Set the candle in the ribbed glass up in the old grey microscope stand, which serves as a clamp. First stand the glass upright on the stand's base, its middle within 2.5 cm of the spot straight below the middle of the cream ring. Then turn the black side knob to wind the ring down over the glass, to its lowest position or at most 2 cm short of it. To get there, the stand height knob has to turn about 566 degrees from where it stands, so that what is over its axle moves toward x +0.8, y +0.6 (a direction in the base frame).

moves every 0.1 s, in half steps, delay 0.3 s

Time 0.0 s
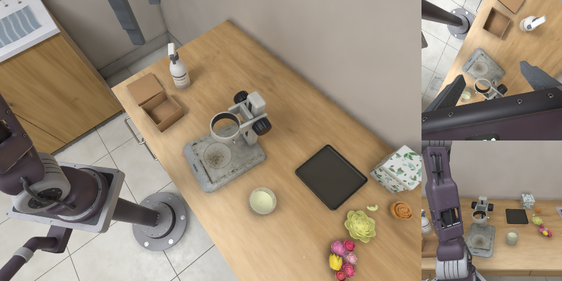C565 R463570352500600500515500599110e432511298

hold
R503506493502502501500
R509514484504504502500
R519526467506510505500
R529538449511520509500
R539552432518528514500
R545560424521532516500
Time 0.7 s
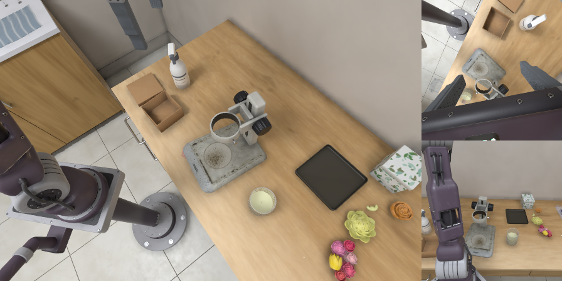C565 R464572349499600502517498598110e431511296

R550564417523536517500
R550564417523536517500
R550564417523536517500
R551566415521536516500
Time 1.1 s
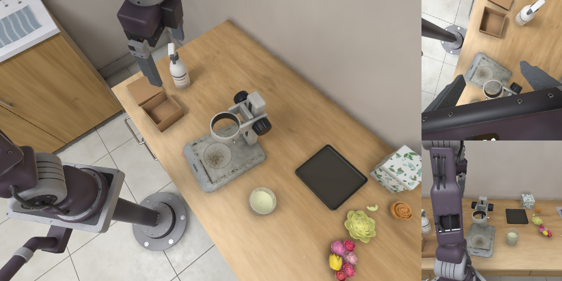C565 R473584335490598517538488592110e430509287

R553566416521536516500
R554566417521536518500
R554566419521536518500
R554568417521538516500
